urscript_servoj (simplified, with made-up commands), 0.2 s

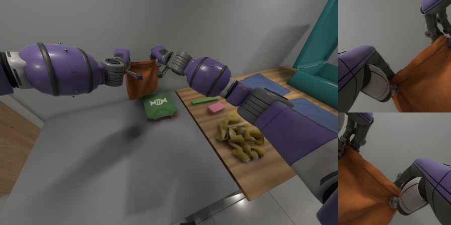R joints 95 27 -62 77 17 -31 43, 763 -60 1029, 66 17 -73, 66 32 67, 0, tips 14 44 122, 23 59 126, 5 60 126, -13 51 122. L joints 129 25 -118 85 9 -52 104, 746 72 1034, 68 3 -73, -73 12 -67, 0, tips 12 -44 122, 18 -57 126, 3 -57 126, -13 -50 122. Torso joints 404. Base. Head -11 47. Camera 173 -16 1284, 67 -13 -73, -20 -98 0
right: servoj([1.6550, 0.4783, -1.0881, 1.3460, 0.2975, -0.5342, 0.7455])
right: rq_move(254)
right: set_thumb([0.014, 0.044, 0.122])
right: set_index([0.023, 0.059, 0.126])
right: set_middle([0.005, 0.060, 0.126])
right: set_ring([-0.013, 0.051, 0.122])
left: servoj([2.2581, 0.4317, -2.0573, 1.4857, 0.1550, -0.9002, 1.8077])
left: rq_move(255)
left: set_thumb([0.012, -0.044, 0.122])
left: set_index([0.018, -0.057, 0.126])
left: set_middle([0.003, -0.057, 0.126])
left: set_ring([-0.013, -0.050, 0.122])
set_torso([0.404])
set_base([0.000, 0.000, 0.0000])
set_head([-0.1995, 0.8209])

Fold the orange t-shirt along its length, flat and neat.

right: servoj([1.6733, 0.4330, -1.0997, 1.3664, 0.3069, -0.6120, 0.7439])
right: rq_move(255)
right: set_thumb([0.019, 0.068, 0.109])
right: set_index([0.020, 0.039, 0.117])
right: set_middle([0.004, 0.048, 0.121])
left: servoj([2.2979, 0.5123, -2.0787, 1.5583, 0.1830, -0.8832, 1.7924])
left: set_thumb([0.020, -0.069, 0.109])
left: set_index([0.020, -0.037, 0.117])
left: set_middle([0.005, -0.046, 0.121])
set_base([0.000, 0.000, 0.0004])
set_head([-0.1970, 0.8206])
